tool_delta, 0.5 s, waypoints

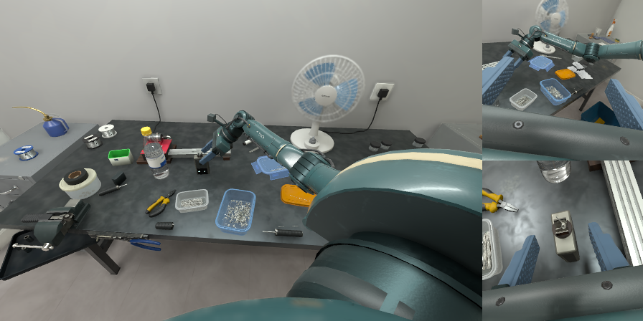R -143 467 590, -73 68 -4, -6 0 100, 60. L -364 189 187, 80 7 59, 60 -7 -80, 110. Camera 560, 0 64 77, 100 0 0

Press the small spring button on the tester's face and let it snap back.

R524500440500500500500 L500500500
